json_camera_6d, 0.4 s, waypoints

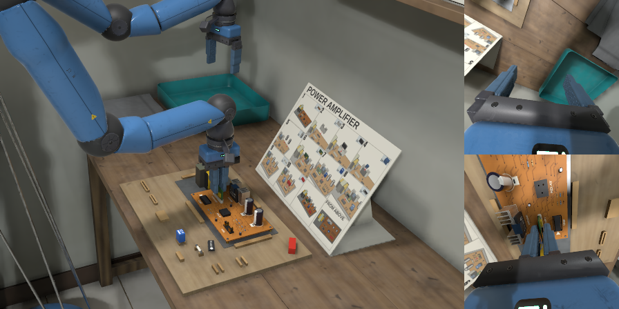R -36 84 1484, -4 87 49, -89 19 -41, 13. L -28 -269 1675, -4 87 49, -68 -39 62, 94. Base. Camera 870, 4 -87 -49
{"right": {"position": [-0.036, 0.084, 1.484], "rotation": [0.445, 0.457, -0.770, -0.895, 0.189, -0.405], "gripper": 0.013}, "left": {"position": [-0.028, -0.269, 1.675], "rotation": [-0.731, 0.310, -0.608, -0.682, -0.385, 0.622], "gripper": 0.094}, "base": [0.000, 0.000, 0.000]}

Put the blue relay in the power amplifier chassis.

{"right": {"position": [-0.035, 0.075, 1.479], "rotation": [0.445, 0.457, -0.770, -0.895, 0.189, -0.405], "gripper": 0.013}, "left": {"position": [-0.028, -0.268, 1.675], "rotation": [-0.731, 0.310, -0.608, -0.682, -0.385, 0.622], "gripper": 0.094}, "base": [0.000, 0.000, 0.000]}
